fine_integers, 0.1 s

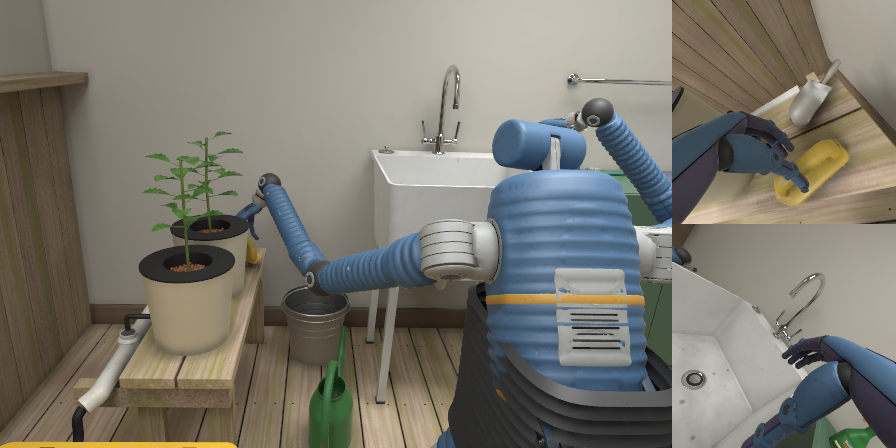R 675 -178 948, 35 19 -92, 80 44 40, 116, tips 15 -27 139, 23 111 142, 6 111 142, -11 112 137. L 869 815 550, 12 -8 -99, 30 -95 12, 41, tips 15 -14 144, 23 -70 142, 6 -70 142, -11 -71 137. Camera -955 563 1244, 94 -4 -33, -3 -100 3
67499,-17818,94820,14716,24829,5200,11620,1504,-2703,13872,2303,11072,14223,604,11097,14214,-1053,11152,13746,86895,81467,55032,29999,4638,1572,4081,1491,-1399,14426,2288,-6984,14177,598,-6977,14194,-1055,-7110,13713

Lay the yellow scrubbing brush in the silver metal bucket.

67501,-17817,94848,14713,24834,5197,11620,1502,-2701,13873,2305,11069,14224,606,11094,14215,-1056,11148,13747,86948,81634,53047,30039,4654,1596,4156,1488,-1292,14392,2216,-6998,14215,598,-6995,14200,-1061,-7174,13716
